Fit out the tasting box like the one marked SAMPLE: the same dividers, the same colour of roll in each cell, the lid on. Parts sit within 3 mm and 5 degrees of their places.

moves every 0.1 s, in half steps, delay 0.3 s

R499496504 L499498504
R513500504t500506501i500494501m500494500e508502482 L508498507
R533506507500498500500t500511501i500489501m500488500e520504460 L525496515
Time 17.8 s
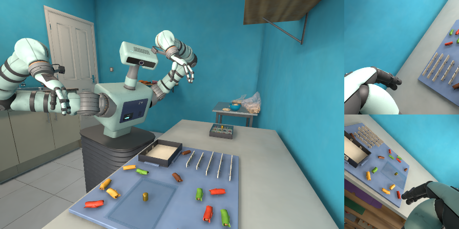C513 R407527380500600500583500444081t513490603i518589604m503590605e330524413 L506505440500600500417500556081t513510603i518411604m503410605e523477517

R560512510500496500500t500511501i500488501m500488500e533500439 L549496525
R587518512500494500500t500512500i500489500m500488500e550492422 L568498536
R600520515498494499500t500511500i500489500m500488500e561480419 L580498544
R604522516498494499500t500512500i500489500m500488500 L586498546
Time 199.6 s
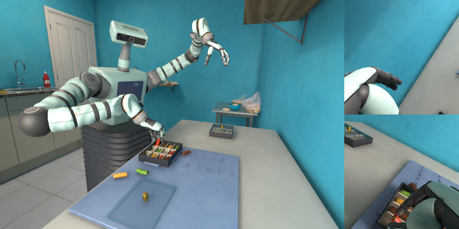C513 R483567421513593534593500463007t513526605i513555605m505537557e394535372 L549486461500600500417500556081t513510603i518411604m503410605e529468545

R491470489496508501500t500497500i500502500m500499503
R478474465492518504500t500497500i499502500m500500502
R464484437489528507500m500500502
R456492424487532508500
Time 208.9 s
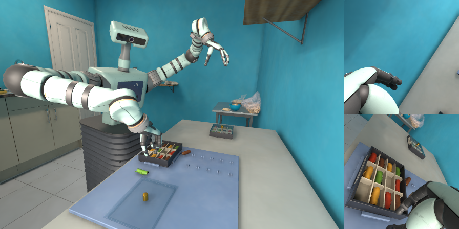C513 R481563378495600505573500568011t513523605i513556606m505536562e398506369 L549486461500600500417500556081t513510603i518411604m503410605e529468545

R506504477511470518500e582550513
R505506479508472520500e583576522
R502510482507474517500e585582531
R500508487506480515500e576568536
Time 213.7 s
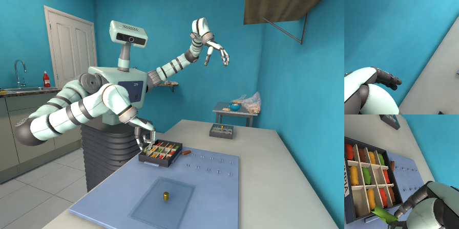C513 R475561384501599486599501512002t512529605i513550606m506537558e385544377 L549486461500600500417500556081t513510603i518411604m503410605e529468545

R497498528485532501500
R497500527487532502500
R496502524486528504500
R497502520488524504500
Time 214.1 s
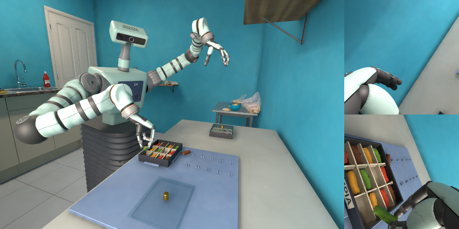C513 R474561389496596474599501488002t512529605i513550606m506537558e390542375 L549486461500600500417500556081t513510603i518411604m503410605e529467545

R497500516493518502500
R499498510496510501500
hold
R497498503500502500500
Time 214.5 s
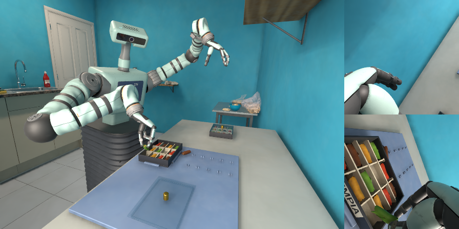C513 R473562394488593466595501468002t512529605i513550606m506537558e398540374 L549486461500600500417500556081t513510603i518411604m503410605e529467545

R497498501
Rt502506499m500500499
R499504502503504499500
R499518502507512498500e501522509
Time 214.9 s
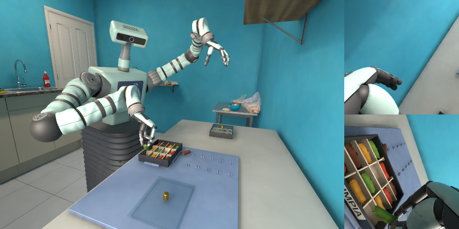C513 R473562394487593465594500465002t512529605i513550606m506537558e399540374 L549486461500600500417500556081t513510603i518411604m503410605e529467545

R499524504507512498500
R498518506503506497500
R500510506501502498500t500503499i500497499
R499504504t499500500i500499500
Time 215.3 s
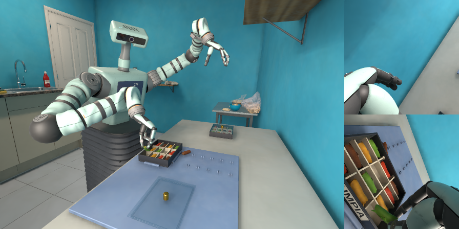C513 R473565394486594469592501460002t513528605i513550606m506537557e399543376 L549486461500600500417500556081t513510603i518411604m503410605e529468545

R499500502t500499500i500501500
Rt501498500i500502500
Rt501498500i500502500
Rt501497500i500503500
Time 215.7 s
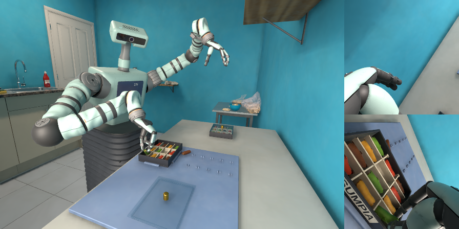C513 R473567395486595470591500459004t513528605i513551606m506537557e399545376 L549486461500600500417500556081t513510603i518411604m503410605e529467545

Rt500494499i499506499m500500502
Rt500494499i499504499
R501488503500502500500t500497499i500502499m500501503
R505476504502504501500t500501500m500500502
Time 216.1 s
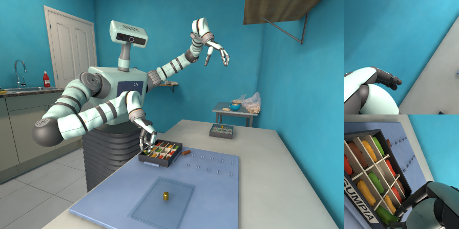C513 R473567395486594470591500459007t513525605i513553606m506537557e399545376 L549486461500600500417500556081t513510603i518411604m503410605e529468545

R526472511503510499500t500501500
R557478519503518497500t500501500m500500502
R581488528503524497500
R592494533505528497500e616468518
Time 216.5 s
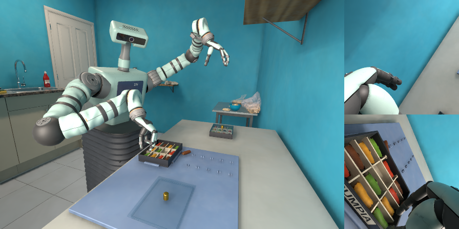C513 R475565395486595472590501456012t513522604i513556605m506537560e404542376 L549486461500600500417500556081t513510603i518411604m503410605e529467545

R594494534505528497500m500500501e611448521
R593494531504528495500e602452530
R587498531504526493500
R577504528504524495500
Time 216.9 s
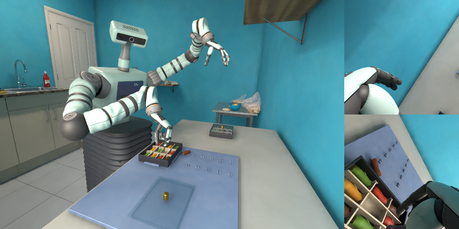C513 R493563401482596478580501440012t513522604i513556605m506537561e429535379 L549486461500600500417500556081t513510603i518411604m503410605e529468545

R558508522502520494500
R537512515501512496500
R518510508501506496500
R505504504
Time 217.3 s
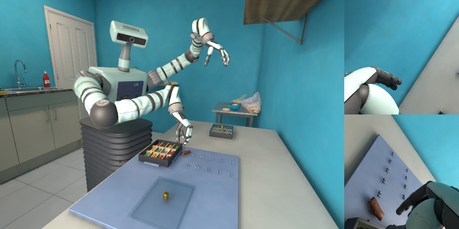C513 R511564407480597484567501426011t513522604i513556605m506537562e445531388 L549486461500600500417500556081t513510603i518411604m503410605e528467545

hold
hold
R496496501500500500500
hold
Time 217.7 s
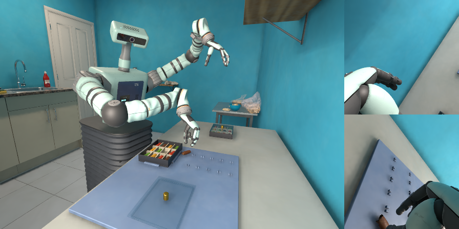C513 R515566409481597485563500423011t513522604i513556605m506537562e447532391 L549486461500600500417500556081t513510603i518411604m503410605e528468545

hold
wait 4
R494516498500496500500
R492536497500492500500
R494534498
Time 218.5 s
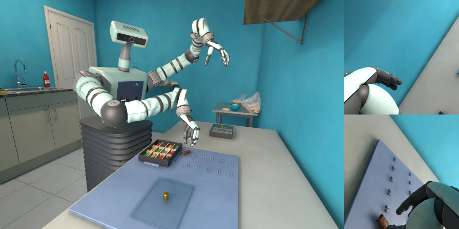C513 R515566409481597485564500423011t513522604i513556605m506537562e447532391 L549486461500600500417500556081t513510603i518411604m503410605e528468545

R496522499t500502500i500498500
R496510499t500505500i500496500
R497502501i500496500
R497500501t499504500i500496500
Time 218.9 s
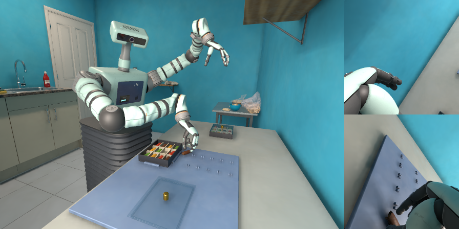C513 R515573408482597484566500425011t513523604i513556605m506537562e445537391 L549486461500600500417500556081t513510603i518411604m503410605e528468545

Rt499504500i500495500
Rt500501500i500498500
R497496501t501504499i501496499m500500499
Rm500500497
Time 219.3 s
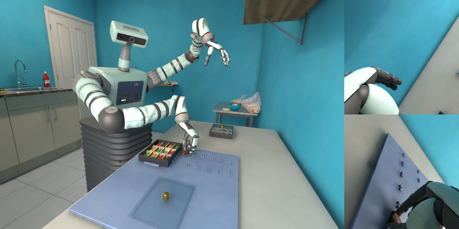C513 R515574408482597484566500425005t512527605i513552606m506537562e445537391 L549486461500600500417500556081t513510603i518411604m503410605e528468545

Rt501507498i501494498
Rm500500497
R497494501501498498500m500500497
R496486501503496497500
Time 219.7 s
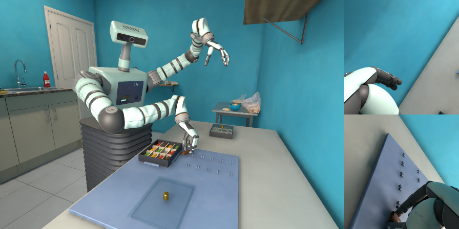C513 R515574408482597484566500425004t513527604i513551605m506537560e445537391 L549486461500600500417500556081t513510603i518411604m503410605e529468545

R494476500506494494500
R490464499510488489500
R482458496516482484500
R471458492521480482500
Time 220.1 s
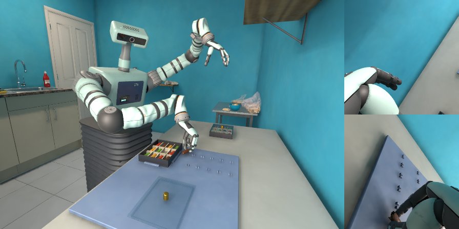C513 R514572408485598486568500427003t513528604i513550605m506537557e443537389 L549486461500600500417500556081t513510603i518411604m503410605e528468545

R460466493523478482500
R455476491523478482500
R451486490522478484500
R448492491524478485500e410524480
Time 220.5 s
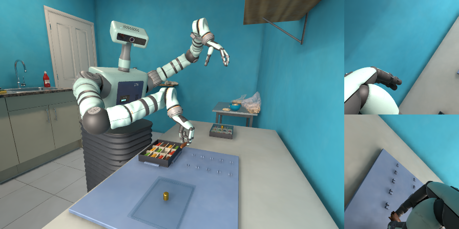C513 R509564407499600499579500438003t513528604i513550605m506537557e431537381 L549486461500600500417500556081t513510603i518411604m503410605e529468545

R448498491523478487500
R453502490523480489500
R458502492520482490500
R468502494517486493500
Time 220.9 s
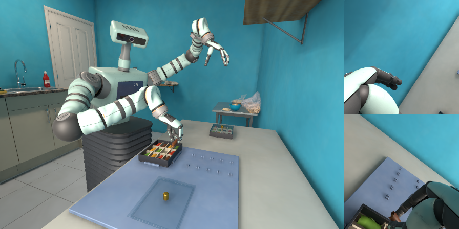C513 R499562406509598517588500452003t513528604i513550605m506537557e410541376 L549486461500600500417500556081t513510603i518411604m503410605e529468545

R480502497512492496500
R492502499505496497500
R497500501
hold
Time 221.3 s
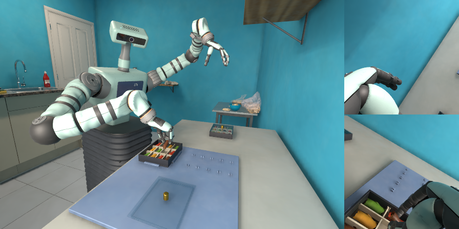C513 R492563404512594531592500462003t513528604i513550605m506537557e397543375 L549486461500600500417500556081t513510603i518411604m503410605e529468545

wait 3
R499496502
hold
hold
R500512500497498501500
R499524497496494501500
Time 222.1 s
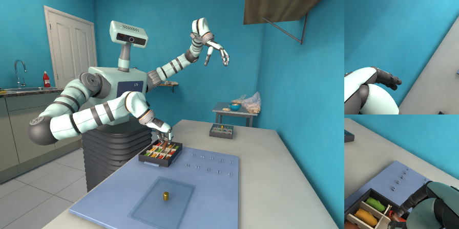C513 R492564404512594531593500463003t513528604i513550605m506537557e397543375 L549486461500600500417500556081t513510603i518411604m503410605e529468545

R497522497497496501500
R497514497t501504499i500496499
R498508499t500501500i500499500
Rt500499500i500501500
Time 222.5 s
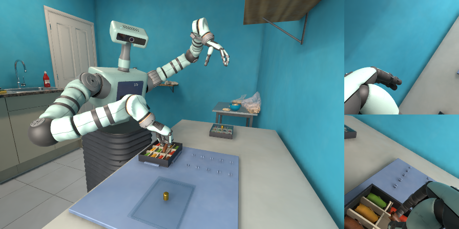C513 R492568403511595530594500465003t513528604i513550605m506537557e396545376 L549486461500600500417500556081t513510603i518411604m503410605e529468545

Rt500499500i500501500
Rt500498500i500502500
Rt500498500i500503500
Rt500497500
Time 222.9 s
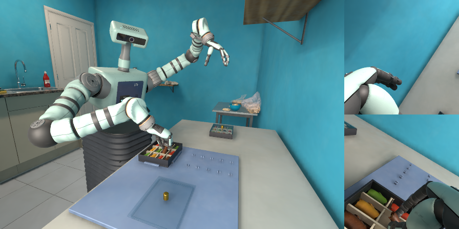C513 R492569403511595530594501465005t513527604i513552605m506537557e396546377 L549486461500600500417500556081t513510603i518411604m503410605e529468545

Rm500500501
R497494501i500501500m500500502
R498478499496500501500t500499500i500501500
R497460495490500503500t500499500m500500502
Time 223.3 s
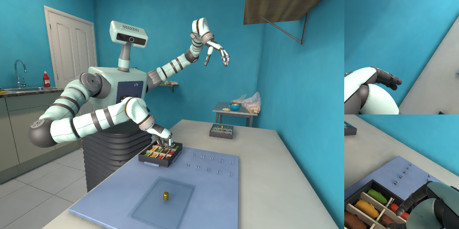C513 R492569403511595530594501465009t513524604i513554605m506537557e396546377 L549486461500600500417500556081t513510603i518411604m503410605e529468545

R488446473483500507500
R476444446473500510500m499500502
R469462430471500511500
R470486427473500510500m500500502e479474493
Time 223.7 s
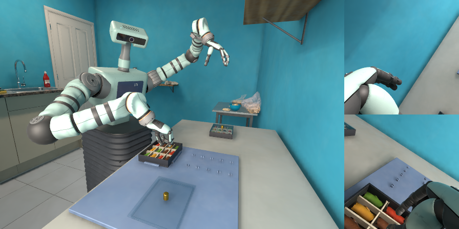C513 R491562400508597523594500465010t513523604i513555605m506537559e397539374 L549486461500600500417500556081t513510603i518411604m503410605e529468545

R476500441478500507500m500500502
R483504463485500506500
R493502483492500504500
R499498497
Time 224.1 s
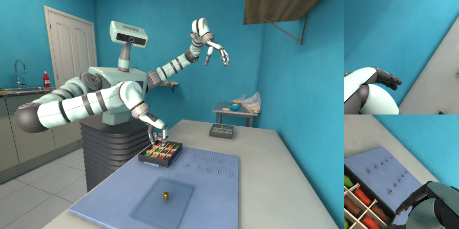C513 R484558385501600504594500465010t513523604i513555605m505537561e392531371 L549486461500600500417500556081t513510603i518411604m503410605e529468545

hold
hold
R499494502498492499500t500502500i500498500
R499490502498482499500t500503499i500496499
R501488504501474498500t500502500i500498500
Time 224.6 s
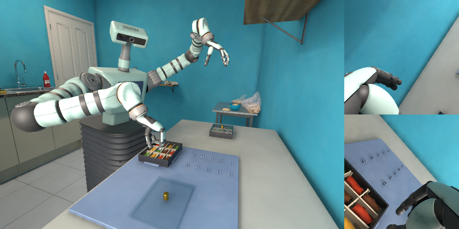C513 R484559382500600500594501465010t513523604i513555605m505537562e391531371 L549486461500600500417500556081t513510603i518411604m503410605e529468545

R504488508501468498500t500502499i500497499
R506490506500464500500t500503499i500497499m500500498
R508490507500462500500t500499500i500499500m500500501
R509490510501464498500t500502500i500498500m500500499
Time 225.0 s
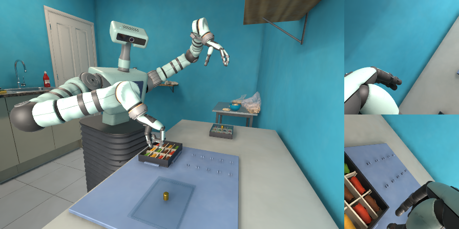C513 R484557382500600500598500480007t513525604i513553605m505537562e391531371 L549486461500600500417500556081t513510603i518411604m503410605e529468545

R509492510501464498500i500498500m500500498
R509496510501464498500
R509496510501464498500t500498501i500503501m500500501e526520505
R509496510500464500500i499504501
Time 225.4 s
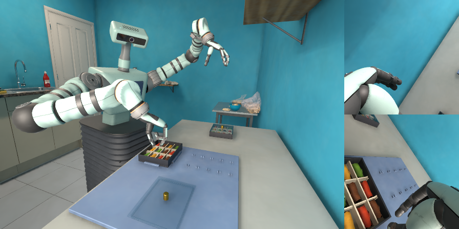C513 R486556384501600500600499508004t513527604i513551605m505537561e393532372 L549486461500600500417500556081t513510603i518411604m503410605e529468545

R510498508498464499500
R510498508501464498500m500500501
R509500510501464498500m500500501
R509502510500462500500
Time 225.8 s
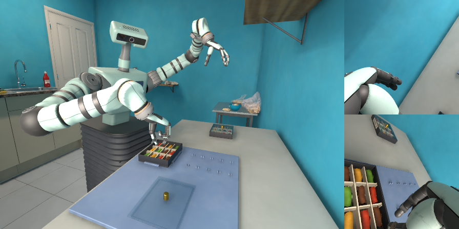C513 R489556385501600501594499535006t513526604i513552605m505537561e398535372 L549486461500600500417500556081t513510603i518411604m503410605e529468545

R508504507500464500500
R508504507501464498500
R506506506501464498500
R504506508500464500500
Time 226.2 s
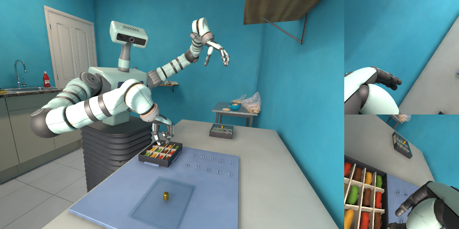C513 R491557387502600502580498560007t513525605i513553605m505537562e405536373 L549486461500600500417500556081t513510603i518411604m503410605e529468545

R504508506500464500500
R504508506500464500500
R504508506500464500500
R503508503501464498500
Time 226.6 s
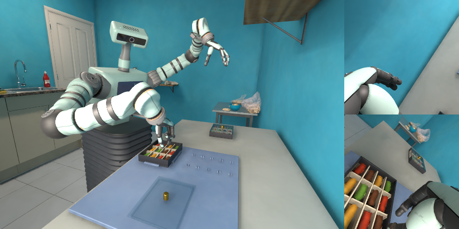C513 R492559388502600503561497579007t513525605i513553605m505537562e411536374 L549486461500600500417500556081t513510603i518411604m503410605e529468545

R501508504501468498500
R501506503500474500500
R501504503500478500500
R499500502500488500500
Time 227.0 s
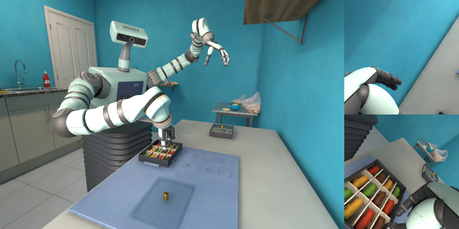C513 R494561389502600504537495593007t513525605i513553606m505537562e418536376 L549486461500600500417500556081t513510603i518411604m503410605e529468545

hold
hold
R497508501
R497520501
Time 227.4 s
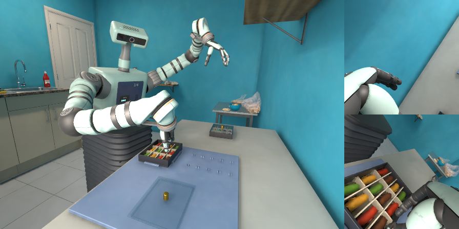C513 R494563389501600505524495597007t513525605i513553605m505537562e421535376 L549486461500600500417500556081t513510603i518411604m503410605e529468545

R496524501
R496522501
R497520501
R499516502
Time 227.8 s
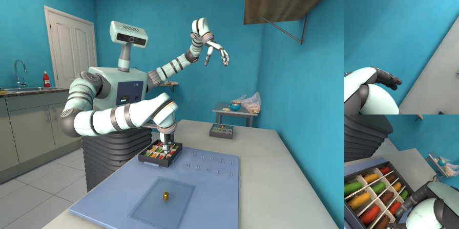C513 R494566389501600505524495597007t513525605i513553606m505537562e420538377 L549486461500600500417500556081t513510603i518411604m503410605e529468545

hold
R498502499
R499500497500502500500
R499500497500504500500
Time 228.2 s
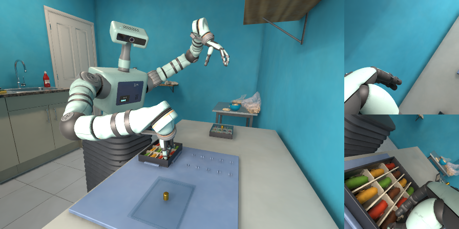C513 R494570389501600505524495597006t513526604i513553605m505537562e420540378 L549486461500600500417500556081t513510603i518411604m503410605e529468545

R497498497500506500500t499499500
R497498497500506500500t499498500
hold
R497496501
